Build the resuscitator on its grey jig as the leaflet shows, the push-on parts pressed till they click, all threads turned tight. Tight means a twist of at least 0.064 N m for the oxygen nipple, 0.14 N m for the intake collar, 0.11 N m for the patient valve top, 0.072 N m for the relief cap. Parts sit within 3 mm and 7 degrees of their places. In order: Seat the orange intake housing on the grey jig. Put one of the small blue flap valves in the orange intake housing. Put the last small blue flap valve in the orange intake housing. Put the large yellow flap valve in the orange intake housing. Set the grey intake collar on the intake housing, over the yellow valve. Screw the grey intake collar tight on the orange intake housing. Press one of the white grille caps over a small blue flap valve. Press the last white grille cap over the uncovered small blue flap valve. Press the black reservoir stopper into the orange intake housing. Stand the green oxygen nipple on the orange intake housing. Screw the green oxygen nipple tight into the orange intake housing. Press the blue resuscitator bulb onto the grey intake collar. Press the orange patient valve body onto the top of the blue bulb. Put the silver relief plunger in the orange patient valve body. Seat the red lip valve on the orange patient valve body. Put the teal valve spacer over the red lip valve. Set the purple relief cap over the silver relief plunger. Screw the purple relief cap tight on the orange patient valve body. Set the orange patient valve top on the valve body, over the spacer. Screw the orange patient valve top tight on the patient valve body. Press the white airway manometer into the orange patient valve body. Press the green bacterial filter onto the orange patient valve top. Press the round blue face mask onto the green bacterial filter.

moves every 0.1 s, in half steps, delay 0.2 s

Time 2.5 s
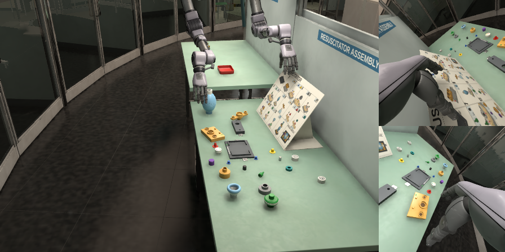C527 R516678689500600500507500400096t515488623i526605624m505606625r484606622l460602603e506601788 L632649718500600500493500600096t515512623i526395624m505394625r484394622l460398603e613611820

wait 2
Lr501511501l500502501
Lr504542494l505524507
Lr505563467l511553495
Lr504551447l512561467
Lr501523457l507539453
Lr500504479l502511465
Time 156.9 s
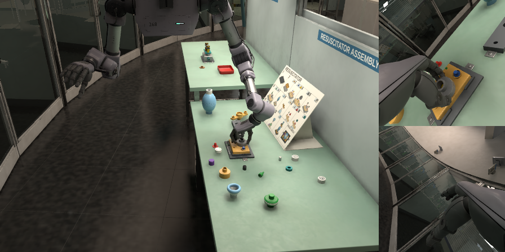C527 R394610547473565429516431430096t515488623i526605624m505606625r484606622l460602603e397628672 L563715630500600500595500469046t514484624i523423625m505424625r488458556l472460551e566621682

Lt504477495r500499500l500499500
L503498501500502500500
hold
hold
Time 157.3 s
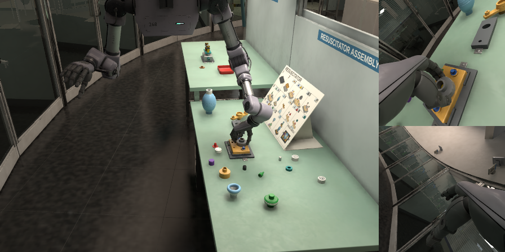C527 R394610547473565429516431430096t515488623i526605624m505606625r484606622l460602603e397628672 L563715630500600500586500448046t514484624i523423625m505424625r488457556l472460551e562624678

L504498502500526500500
L504498502500550500500
L503498501502536499500
L503498501502512499500
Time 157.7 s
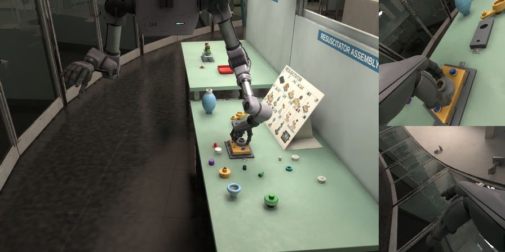C527 R394610547473565429516431430096t515488623i526605624m505606625r484606622l460602603e397628672 L563715630499600499581500441046t515484624i523423625m505424625r488457556l472460551e560625677

hold
hold
L504498502500526500500
L506498501500550500500
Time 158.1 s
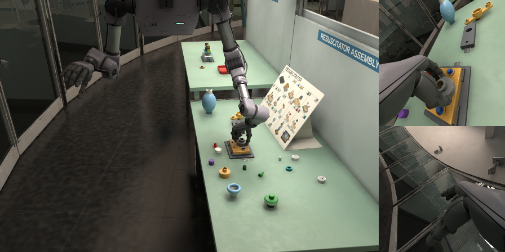C527 R394610547473565429516431430096t515488623i526605624m505606625r484606622l460602603e397628672 L563715630499600500570500429046t515484624i523423625m505424625r488457556l472460551e557627675

L503498501502536499500
hold
hold
hold
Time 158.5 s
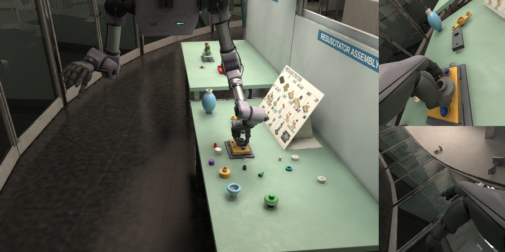C527 R394610547473565429516431430096t515488623i526605624m505606625r484606622l460602603e397628672 L563715630499600500551501414046t515485624i523423625m505424625r488457556l472460551e551629672

Lt501488498i499507499m500507498
Lt501500500i500501500m500501500
L504498500500498500500t500501500i500499500m500499500
L504498500i500499500
L503498501499496498500t501500500i500499500m500499500
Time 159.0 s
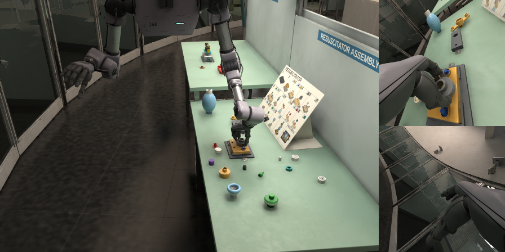C527 R394610547473565429516431430096t515488623i526605624m505606625r484606622l460602603e397628672 L563715630500600500551501414047t515486624i523423626m505423626r488457556l472460551e551629672

L500500500499494498500t500501500i500499500
L500500500500486500500t500505500i500495500m500496500
L502500499500474500500t500506500i501494500m500493499r500502504l500502504
L500500500498448501500t500504500r500501505l501503505
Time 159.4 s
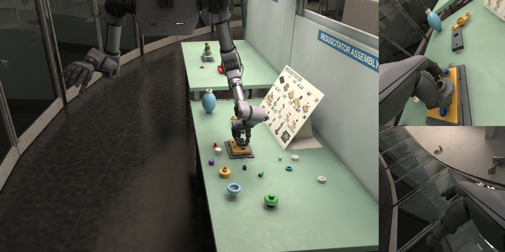C527 R394610547473566429516431430096t515488623i526605624m505606625r484606622l460602603e397628672 L564715630500600500553500415051t515487624i523421626m505421626r488457556l472460551e551629673

L498500501498422501500t500501501i500498500m500497500r500501505l501502506
L499500503500412500500t500499500r500501505l500501505
L498500501499408503500m500501500r500501505
L497498499498408504500r500501504
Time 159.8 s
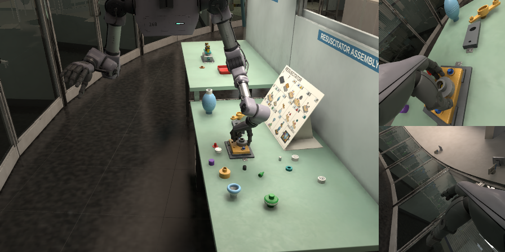C527 R394610547473566429516431430096t515488623i526605624m505606625r484606622l460602603e397628672 L564715630501600500580499440062t515492624i524416626m505415625r488458560l473462556e560625677

L499498498498408501500
L497500499498408501500r500501501
L497500499498408501500
L498500501498408501500
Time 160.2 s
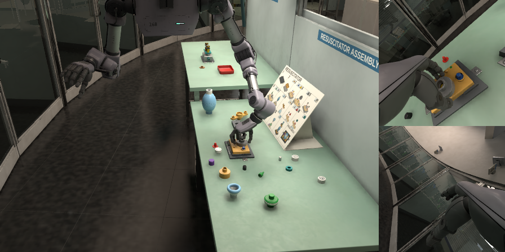C527 R394610547473566429516431430096t515488623i526605624m505606625r484606622l460602603e397628672 L564715630500600501600500506060t515491624i524415626m505415625r489459565l473462559e571617688

L497500499497406499500
L497500499497408499500
L497500499497414499500
L499498498497448499500
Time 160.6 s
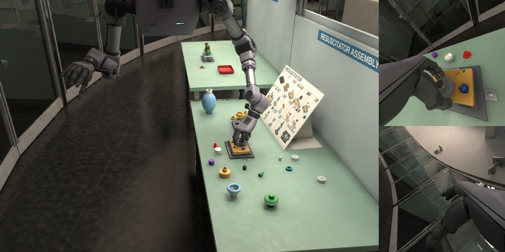C527 R394611547473566429516431430096t515488623i526605624m505606625r484606622l460602603e397628672 L564715630500600501573499568060t515491624i524415626m505415625r489460566l473462559e570610700

hold
hold
hold
Lt500498500i500501500m500502500
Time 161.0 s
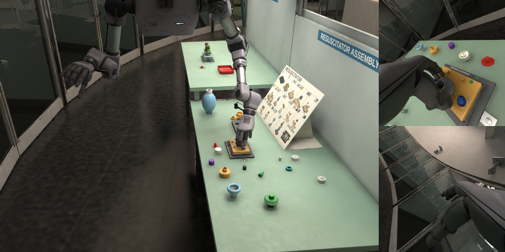C527 R394610547473566429516431430096t515488623i526605624m505606625r484606622l460602603e397628672 L563715630500600500540500592060t515491624i524415626m505415625r489460566l473462559e563610707

L498502501t500494500i500504500m500505500
hold
Lt500495500i500505500m500505500
Lt500501500i500505500m500505500
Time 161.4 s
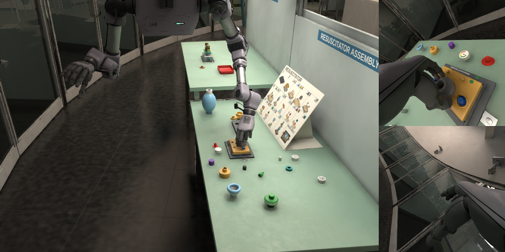C527 R394610547473566429516431430096t515488623i526605624m505606625r484606622l460602603e397628672 L563715630500600499540500592057t515489624i524417626m505417625r489460566l473462559e562610707

L500500500i500505500m500505500
Li500505500m500499500
Li500502500m500499500
Lt501491499i500504499m500504499r500500499
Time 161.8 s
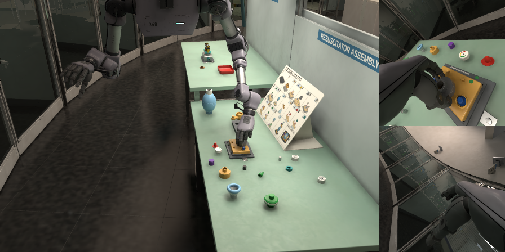C527 R394610547473565429516431430096t515488623i526605624m505606625r484606622l460602603e397628672 L563715630500600499540501592050t515488624i523422626m505422625r489460566l473462559e562610707

Lt501482498i499508498m500509498r500500497l500500498
Lt502476496i499512498m500512497
Li499512498r500500497l500500497
Lt502477496i499514498m500513497r500500497
Ll500500498
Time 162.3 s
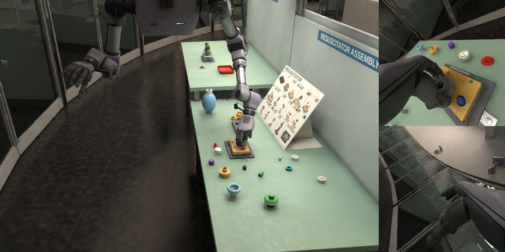C527 R394610547473566429516431430096t515488623i526605624m505606625r484606622l460602603e397628672 L563715630500600499540500592047t514485624i523424625m505423625r489460563l473462558e562610707

Lr500500497l500500498
L501500502500504500500m500512497r500499497l500500498
L501500502500526500500
L501500502500546500500r500499498l500499498
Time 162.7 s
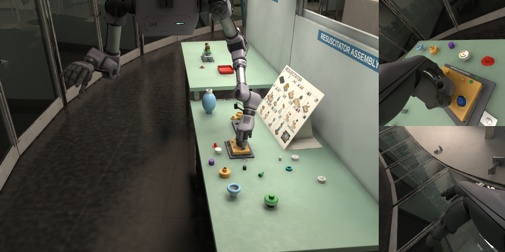C527 R394610547473565429516431430096t515488623i526605624m505606625r484606622l460602603e397628672 L563715630500600499540500592046t514485624i523424626m505424625r489460560l473462555e562610707

L501498502500536500500
hold
Lr500499499l500499499
hold
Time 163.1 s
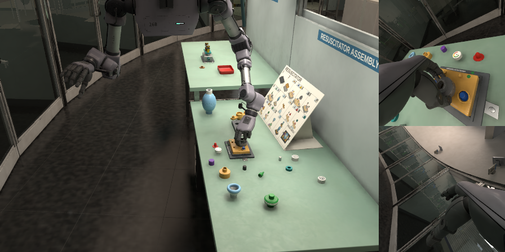C527 R394610547473565429516431430096t515488623i526605624m505606625r484606622l460602603e397628672 L563715630500600499560500580046t515485624i523424626m505424625r488459557l473462553e568609704

L501500502500504500500
L501500502500528500500r500499499l500499499
L501500502500548500500
L501500502501536502500
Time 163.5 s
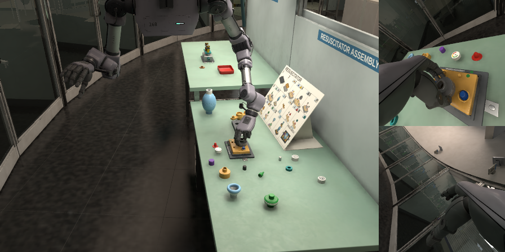C527 R394610547473565429516431430096t515488623i526605624m505606625r484606622l460602603e397628672 L563715630500600500564500577046t514485624i523424626m505424625r488458556l472461552e568609703

hold
L501500502500502500500
hold
L501500502500504500500
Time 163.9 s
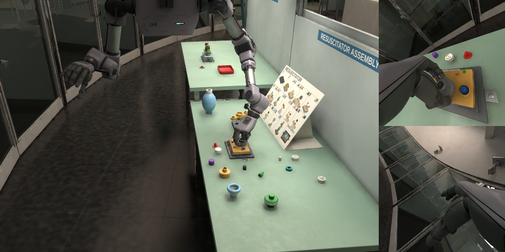C527 R394610547473565429516431430096t515488623i526605624m505606625r484606622l460602603e397628672 L563715630500600500578500562046t515485624i523424626m505424625r488457556l472460551e571610699

L501500502500528500500
L501500502500548500500
L501500502500536500500
hold
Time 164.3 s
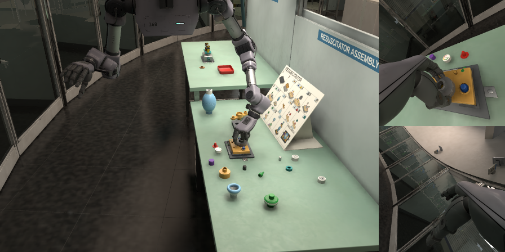C527 R394610547473565429516431430096t515488623i526605624m505606625r484606622l460602603e397628672 L563715630500600500586500551046t514485624i523424626m505424625r488457556l472460551e572611698

hold
hold
L501500502501526502500
L502500503501550502500
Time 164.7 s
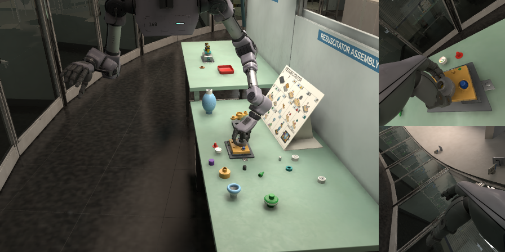C527 R394610547473565429516431430096t515488623i526605624m505606625r484606622l460602603e397628672 L563715630500600499591500542046t515485624i523424626m505424625r488457556l472460551e572612695

L501500502500538500500
hold
hold
hold
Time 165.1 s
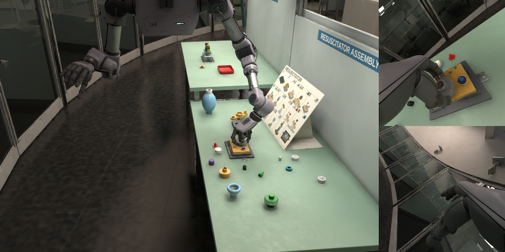C527 R394610547473565429516431430096t515488623i526605624m505606625r484606622l460602603e397628672 L563715630500600499598500518046t514485624i523424626m505424625r488457556l472460551e572615691

L503500501500526500500
L503498501500550500500
L503498501502538499500
hold
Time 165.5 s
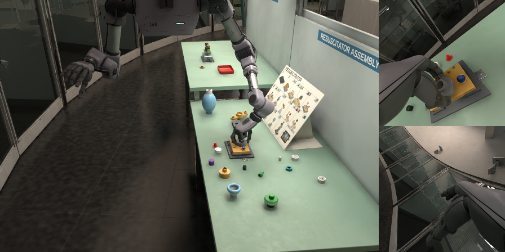C527 R394610547473565429516431430096t515488623i526605624m505606625r484606622l460602603e397628672 L563715630500600499600500505046t514485624i523424626m505424625r488457556l472460551e571616689

hold
L503500501501526502500
L503500501501550502500
L503498501500538500500t504477496
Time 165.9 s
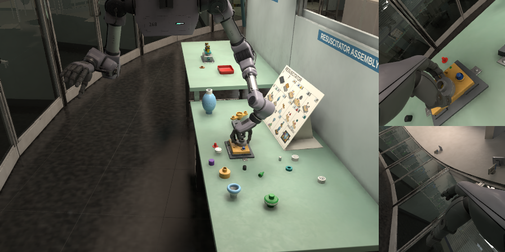C527 R394610547473565429516431430096t515488623i526605624m505606625r484606622l460602603e397628672 L563715630500600500600500491046t514485624i523424626m505424625r488457556l472460551e569618686

hold
hold
hold
L503500501500526500500
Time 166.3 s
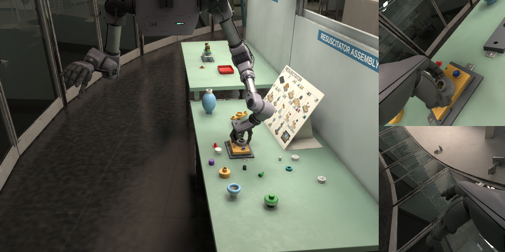C527 R394610547473565429516431430096t515488623i526605624m505606625r484606622l460602603e397628672 L563715630500600500595500470046t515485624i523424626m505424625r488457556l472460551e566621682

L504500502500548500500
L503498501502536499500
L503498501502514499500
hold
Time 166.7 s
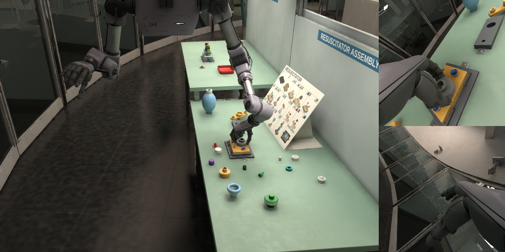C527 R394610547473565429516431430096t515488623i526605624m505606625r484606622l460602603e397628672 L563715630500600499587500450046t515485624i523424626m505424625r488457556l472460551e563623679

hold
L504500502500526500500
L504500502500548500500
L503498501502534499500
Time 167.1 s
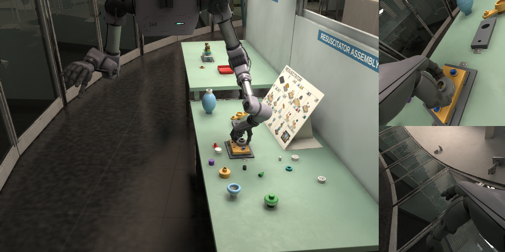C527 R394610547473565429516431430096t515488623i526605624m505606625r484606622l460602603e397628672 L563715630500600500583500445046t515485624i523424626m505424625r488457556l472460551e562624678

L503498501502512499500
hold
hold
L503500501500526500500
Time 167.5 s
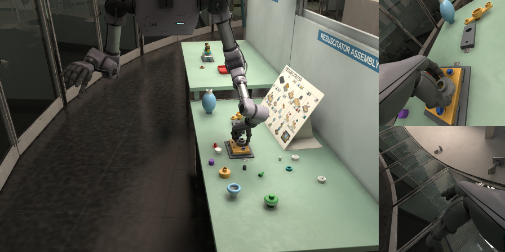C527 R394610547473565429516431430096t515488623i526605624m505606625r484606622l460602603e397628672 L563715630500600500570500429046t515485624i523424626m505424625r488457556l472460551e557627675

L503500501500550500500
L503498501502536499500
hold
hold
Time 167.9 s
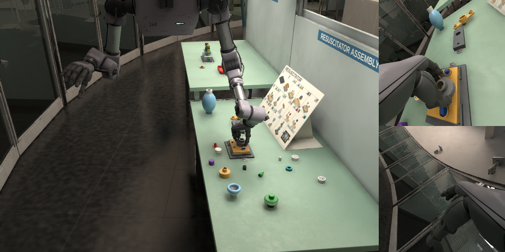C527 R394610547473565429516431430096t515488623i526605624m505606625r484606622l460602603e397628672 L563715630500600499553500415046t515485624i523424626m505424625r488457556l472460551e552629673

Lt502482497i499510498m500509497
Lt501494499i500503499m500503499
L503500501500498500500t500501500i500499500m500499500
L503500501500496500500
Lt500501500i500499500
L502500499500494500500m500499500
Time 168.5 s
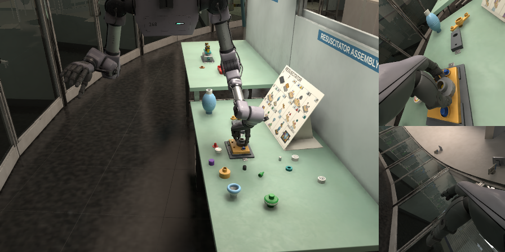C527 R394610547473565429516431430096t515488623i526605624m505606625r484606622l460602603e397628672 L563715630500600500551500414048t515486624i523423625m505423625r488457556l472460551e551629673

L500500500500486500500t501502500i500497500m500497500
L500500500500474500500t501506500i501493500m500493500r500501503l500501502
L500500500500448500500t501505500r500501505l501502505
L500500500498422501500t500502500r500501505l501502506
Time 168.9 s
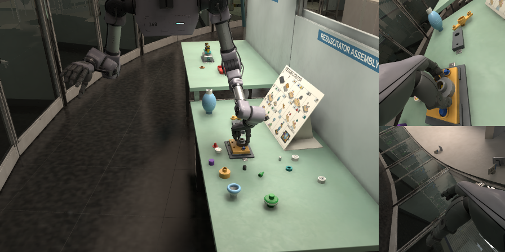C527 R394610547473566429516431430096t515488623i526605624m505606625r484606622l460602603e397628672 L564715630500600500556500417052t514488624i523422626m505421626r488457556l472460551e552629673

L501498502498412501500i500499500m500499500r500501506l500501505
L498498501499408503500t500499500r500501505l500500504
L497500499499406503500t500499500r500501504l500500502
L497500499498406501500
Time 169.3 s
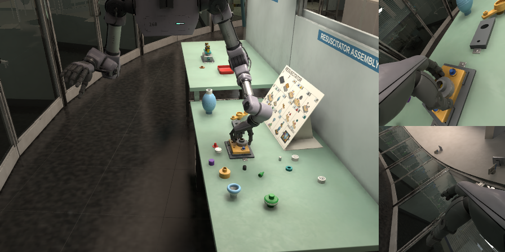C527 R394610547473566429516431430096t515488623i526605624m505606625r484606622l460602603e397628672 L564715630501600500589499455061t515492624i524415626m505415626r488459562l473462557e563623679

L497498499498406501500r500501501
L497500499498410501500
L499500498498408501500
L498500501497406499500
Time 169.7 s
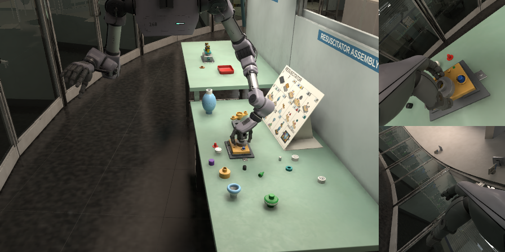C527 R394610547473566429516431430096t515488623i526605624m505606625r484606622l460602603e397628672 L563715630500600501597500523061t515491624i524415626m505415626r489460565l473462559e572614691

L498500501497408499500
L497500499497414499500
L496498498497448499500
hold
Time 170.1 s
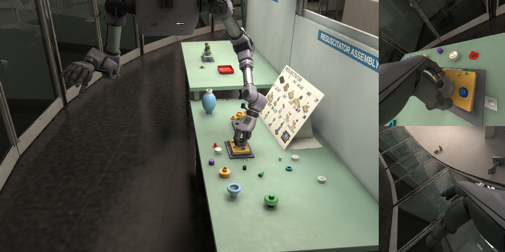C527 R394610547473566429516431430096t515488623i526605624m505606625r484606622l460602603e397628672 L563715630500600501560499580061t515491624i524415626m505415626r489460566l473462559e568609703

L502500499499496498500
hold
hold
Lt500498500i500501500m500502500
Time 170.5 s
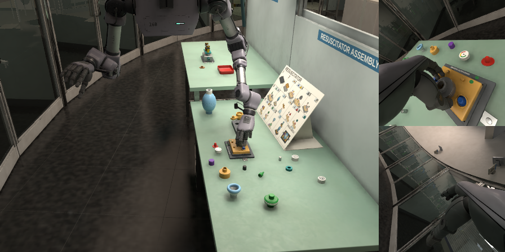C527 R394610547473566429516431430096t515488623i526605624m505606625r484606622l460602603e397628672 L563715630500600500540500592061t515491624i524415626m505415626r489460566l473462559e562610707

Lt500495500i500504500m500505500
Lt500495500i500504500m500505500
Lt500495500i500505500m500505500
Lt500496500i500505500m500506500
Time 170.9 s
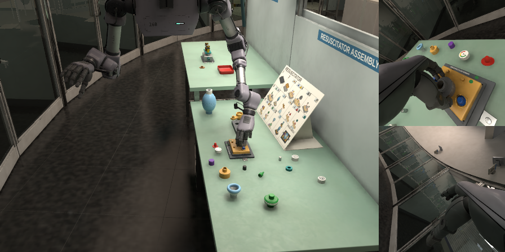C527 R394610547473566429516431430096t515488623i526605624m505606625r484606622l460602603e397628672 L563715630500600500540500592055t515488624i524418626m505418626r489460566l473462559e562610707

Lt500501500i500505500m500505500
Lt500499500i500501500m500501500
Lt500490499i500504499m500504498r500500499l500500499
Lt501480497i499507499m500507497r500500497l500500497
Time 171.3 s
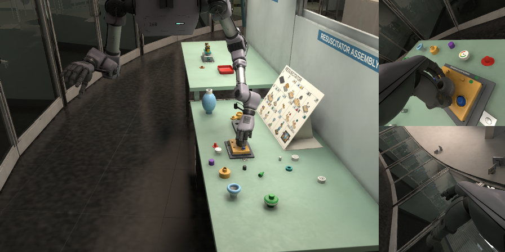C527 R394610547473565429516431430096t515488623i526605624m505606625r484606622l460602603e397628672 L563715630500600500540500592050t515487624i523422626m505423626r489460566l473462559e562610707

Lt501476496i499511499m500511497
Li499511499r500500497
Lt502477495i499513498m500513497r500500497l500500498
Li499512498l500500498
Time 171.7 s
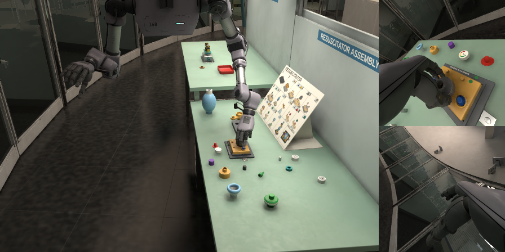C527 R394610547473566429516431430096t515488623i526605624m505606625r484606622l460602603e397628672 L563715630500600500540500592046t515484624i523422626m505423625r489460563l473462556e562610707

Lr500500497l500500498
Lr500499497l500499498
L502500499500504500500
L502500499500528500500
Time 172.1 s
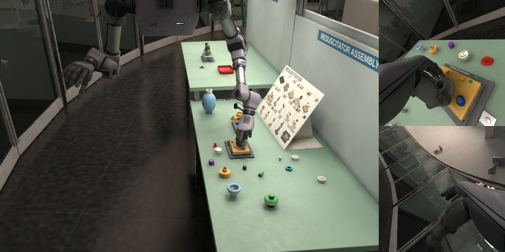C527 R394610547473566429516431430096t515488623i526605624m505606625r484606622l460602603e397628672 L563715630500600500540500592046t515484624i523423626m505423625r489460560l473462554e562610707

L502500499498548501500r500499498l500499498
L502498499498534501500
hold
L499500498t500477496r500499499l500499499
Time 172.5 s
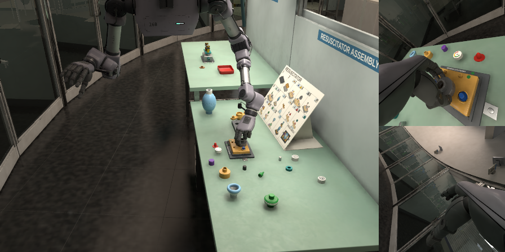C527 R394610547473566429516431430096t515488623i526605624m505606625r484606622l460602603e397628672 L563715630500600500559500581046t516484624i523423626m505423625r488459557l472461552e567609704

hold
L500500500500506500500
L500500500500528500500
L502500499500546500500
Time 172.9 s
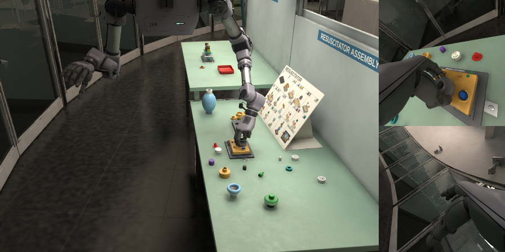C527 R394610547473566429516431430096t515488623i526605624m505606625r484606622l460602603e397628672 L563715630500600500561500579046t515484624i523423626m505423625r488458556l472460551e568609704

L502500499499534503500
hold
hold
L500500500500500500500
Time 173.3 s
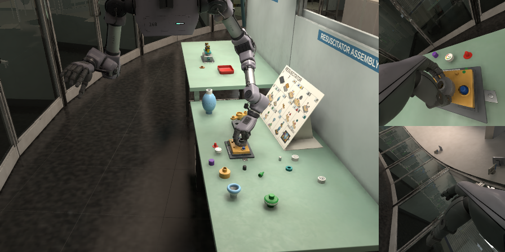C527 R394610547473566429516431430096t515488623i526605624m505606625r484606622l460602603e397628672 L563715630500600500578500562046t515484624i523423626m505423625r488458556l472460551e571610699

hold
hold
L500500500500526500500
L500500500500550500500
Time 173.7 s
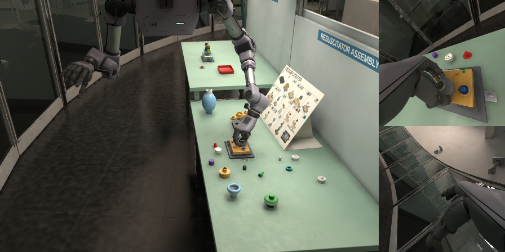C527 R394610547473566429516431430096t515488623i526605624m505606625r484606622l460602603e397628672 L563715630500600500578500562045t515484624i523423626m505423625r488458556l472460551e571610699

L502500499498536501500
L502500499499514503500
hold
hold
